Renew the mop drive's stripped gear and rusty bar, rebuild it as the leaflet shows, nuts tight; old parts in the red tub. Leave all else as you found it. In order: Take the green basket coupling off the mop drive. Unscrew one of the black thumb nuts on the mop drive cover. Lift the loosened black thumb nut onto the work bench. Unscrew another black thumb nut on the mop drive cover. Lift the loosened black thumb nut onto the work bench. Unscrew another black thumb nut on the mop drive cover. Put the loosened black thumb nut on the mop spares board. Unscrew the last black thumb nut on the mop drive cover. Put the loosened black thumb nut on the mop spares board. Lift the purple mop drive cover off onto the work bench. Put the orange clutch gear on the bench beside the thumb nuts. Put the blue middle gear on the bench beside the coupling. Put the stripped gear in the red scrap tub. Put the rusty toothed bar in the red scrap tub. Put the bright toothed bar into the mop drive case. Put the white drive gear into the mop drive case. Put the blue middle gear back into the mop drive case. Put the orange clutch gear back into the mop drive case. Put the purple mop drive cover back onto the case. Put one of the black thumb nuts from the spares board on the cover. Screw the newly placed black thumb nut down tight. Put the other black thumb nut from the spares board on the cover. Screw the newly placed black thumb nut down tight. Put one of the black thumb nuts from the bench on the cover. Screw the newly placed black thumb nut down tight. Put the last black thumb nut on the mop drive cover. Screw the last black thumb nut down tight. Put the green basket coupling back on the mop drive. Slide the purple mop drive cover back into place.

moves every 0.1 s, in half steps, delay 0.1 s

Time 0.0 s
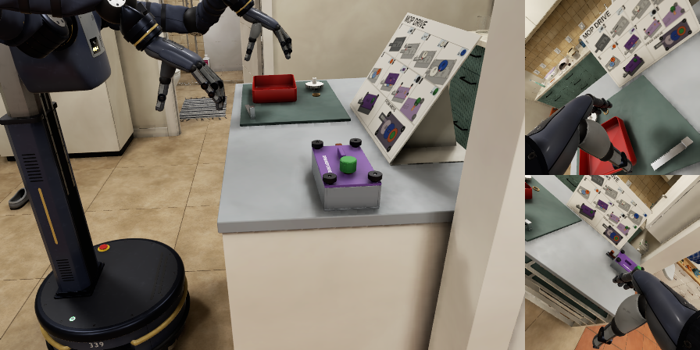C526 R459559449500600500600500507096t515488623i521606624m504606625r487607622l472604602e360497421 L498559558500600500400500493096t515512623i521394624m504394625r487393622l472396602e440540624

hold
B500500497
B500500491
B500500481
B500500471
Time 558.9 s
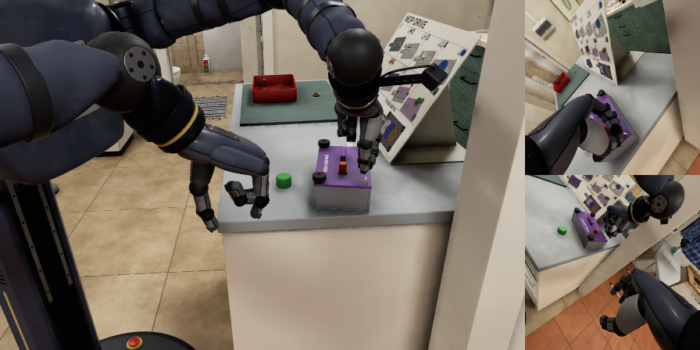C526 R486568358500600500590500543027t515517624i515575625m506543574r490541566l479539559e412518286 L538576410500600500467500406016t516472624i524441625m506442625r490457556l478458551e506506458

hold
hold
L500502500
L502506500
L502510500
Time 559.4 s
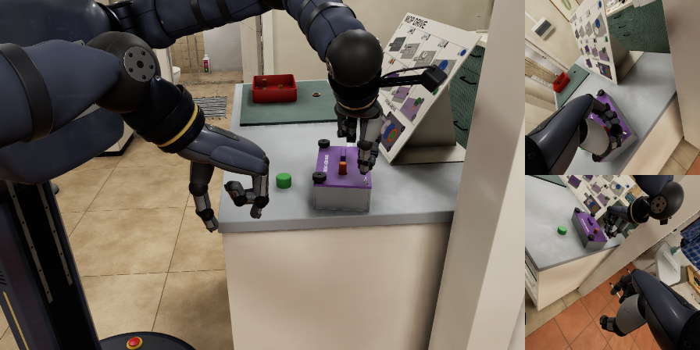C526 R486568358500600500590500543027t515517624i515575625m506543574r490541566l479539559e412518286 L539576409500600500467500406016t516472624i524440625m506442625r490457556l478458551e506506458

L502512500
L500512500
L500510500
L500510500
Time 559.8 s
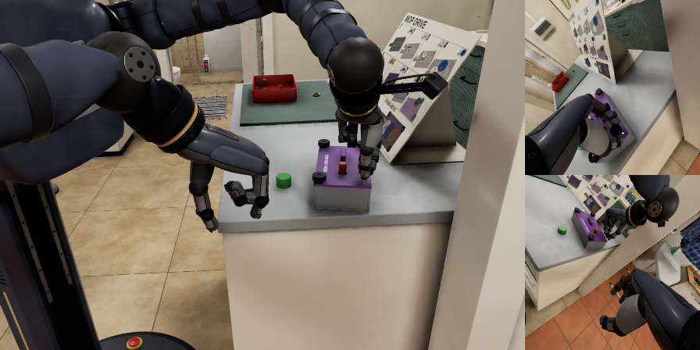C526 R486568358500600500590500543027t515517624i515575625m506543574r490541566l479539559e412518286 L539579409500600500467500406016t516472624i524440625m506442625r490457556l478458551e506508458

L500510500
L500508500
L500506500
L500504500
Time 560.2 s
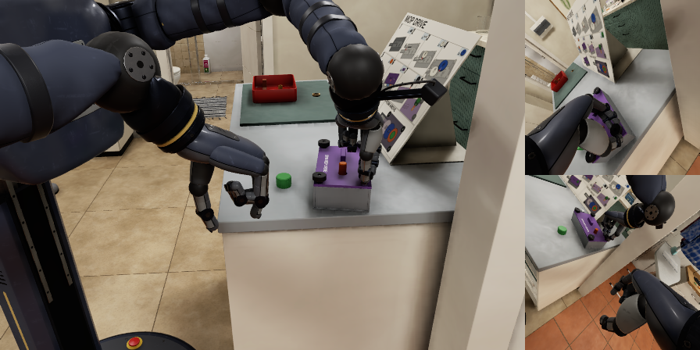C526 R486568358500600500590500543027t515517624i515575625m506543574r490541566l479539559e412518286 L539581409500600500467500406016t516472624i524440625m506442625r490457556l478458551e506509457

L498504500
hold
hold
L500500502500546500500
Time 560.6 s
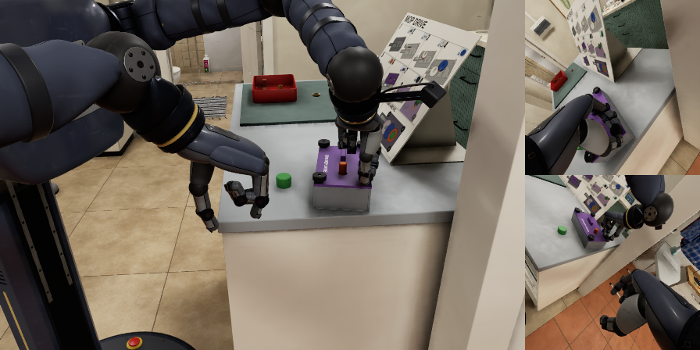C526 R486568358500600500590500543027t515517624i515575625m506543574r490541566l479539559e412518286 L539581409500600500467500406016t516472624i524440625m506442625r490457556l478458551e506509457

L500500502500594500500t500486496i498508497e499470560
L500500502498610500500t500484496i498509497m500506498
L500500502500612500500t500482494i498510496m500507497e493474589
L500500502500612500500t500480494i498511496
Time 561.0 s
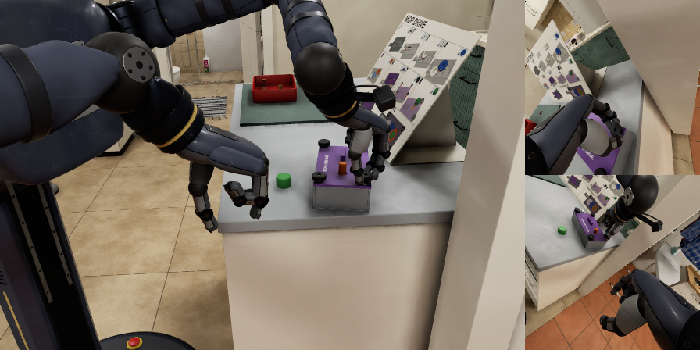C526 R486568358500600500590500543027t515517624i515575625m506543574r490541566l479539559e412518286 L539581409500600500410500456015t516472624i523440625m506442625r490457556l478458551e506504473

L500500502500612500500e486496601
L500500502500612500500m499507497
L500500502500608500500e479510590
L500500504498592500500e479502566
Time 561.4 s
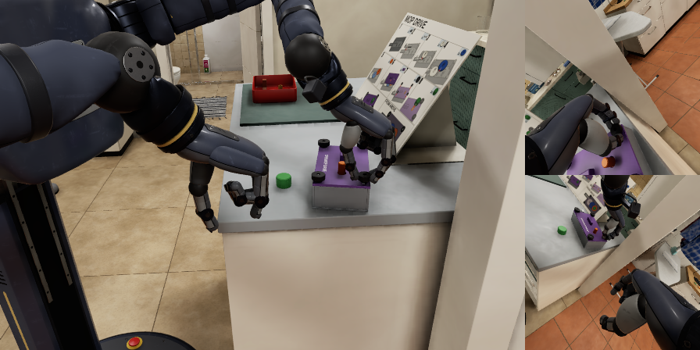C526 R486568358500600500590500543027t515517624i515575625m506543574r490541566l479539559e412518286 L539581409500600501404500529015t516471624i523440625m506442625r490457556l478458551e504504489

L502500504498576500500e483494542
L502500502498568500500
L504500502498562500500
L506500501498558500500
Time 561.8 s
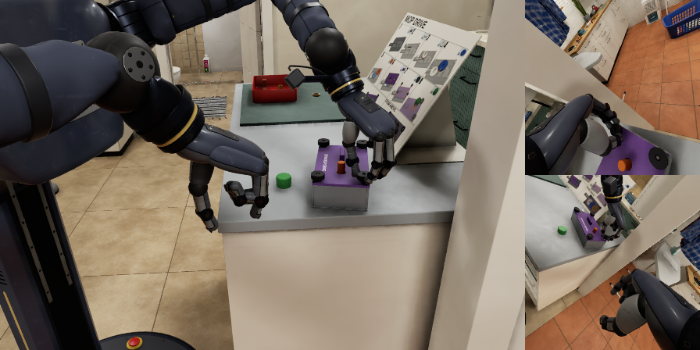C526 R486568358500600500590500543027t515517624i515575625m506543574r490541566l479539559e412518286 L539581409500600500441500580015t517471624i523440625m506442625r490457556l478458551e500504500

L506500501500558500500e506556520
L504500502500558500500t498481494e509582517
L504500502500564502500t498483495i499510497m500506497e510590505
L504500500500572502500t498481494i499511496m500507497e515590485
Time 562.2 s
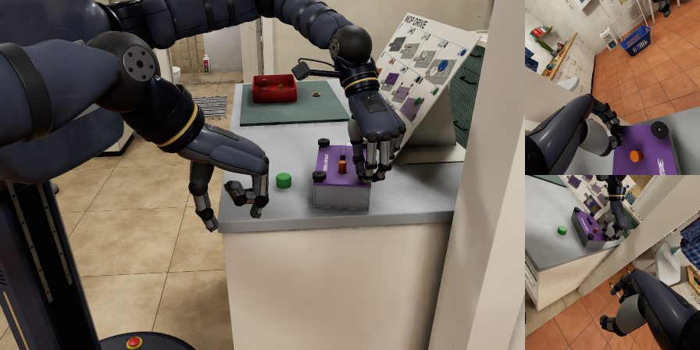C526 R486568358500600500590500543027t515517624i515575625m506543574r490541566l479539559e412518286 L539581409501600501483499598015t516471624i523440625m506442625r490457556l478458551e502519503

L502500500500580502500e515578465
L502500500500592500500m500508496
L502500500500600500500
L502500498498568502500
